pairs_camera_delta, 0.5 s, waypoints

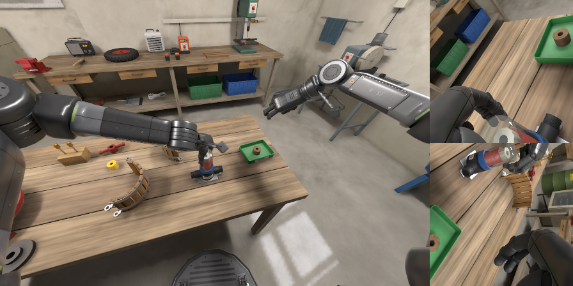R 259 -122 604, 4 19 98, -97 22 -1, 50, tips 15 14 124, 24 79 125, 6 79 125, -10 40 66, -22 39 60. L -37 53 567, -1 70 71, -31 68 -67, 58, tips 15 -11 124, 23 -83 126, 6 -83 125, -10 -40 66, -22 -39 60. Base. Head -4 42. Camera 584, 0 -70 -72

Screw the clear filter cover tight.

R: position x=+2 y=+0 z=+0 rotation rx=+0.0 ry=+0.0 rz=+0.1 grip=+1 thumb thumb_x=+0 thumb_y=+0 thumb_z=+0 index index_x=+0 index_y=+0 index_z=+0 middle middle_x=+0 middle_y=+0 middle_z=+0 ring ring_x=+0 ring_y=+0 ring_z=+0 little little_x=+0 little_y=+1 little_z=+0 | L: position x=+2 y=-1 z=+0 rotation rx=+0.6 ry=-47.2 rz=-48.6 grip=-1 thumb thumb_x=+0 thumb_y=+0 thumb_z=+0 index index_x=+0 index_y=+0 index_z=+0 middle middle_x=+0 middle_y=+0 middle_z=+0 ring ring_x=+0 ring_y=+0 ring_z=+0 little little_x=+0 little_y=+0 little_z=+0 | base forward=+0 left=+0 turn_left=+0.0
